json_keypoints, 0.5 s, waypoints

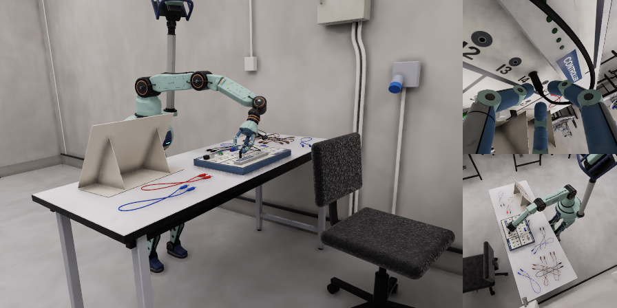R 660 -23 828, 0 -64 -77, 44 -69 57, 23, tips 0 -18 147, 19 9 148, -17 11 147. Base. Camera 1603 -1238 1174, -62 75 -23, 78 63 -3
{"arm": {"points": [659.6, 53.3, 921.1, 650.2, -7.9, 816.1, 669.1, -37.9, 840.8], "thumb": [0.0, -17.6, 146.6], "index": [18.8, 9.4, 148.1], "middle": [-16.8, 11.0, 147.3]}, "base": [0.0, 0.0, 0.000]}

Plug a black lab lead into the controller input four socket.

{"arm": {"points": [653.8, 70.0, 951.1, 645.1, 7.5, 847.1, 662.5, -20.0, 869.7], "thumb": [0.0, -17.7, 146.7], "index": [15.1, 9.2, 146.3], "middle": [-14.8, 9.0, 146.3]}, "base": [0.1, 0.0, 0.000]}
